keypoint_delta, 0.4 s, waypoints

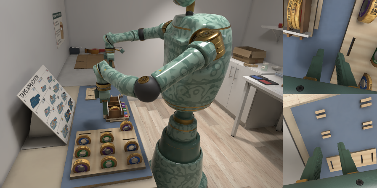R -200 426 1296, 1 100 1, 20 1 -98, 30. L -163 487 826, 0 100 0, 22 0 -98, 23. Base. Camera 602, 2 43 90, 100 -4 0

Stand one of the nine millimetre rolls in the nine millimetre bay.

R500500501501501499501501500 L460510411500500498500500498 B500500500
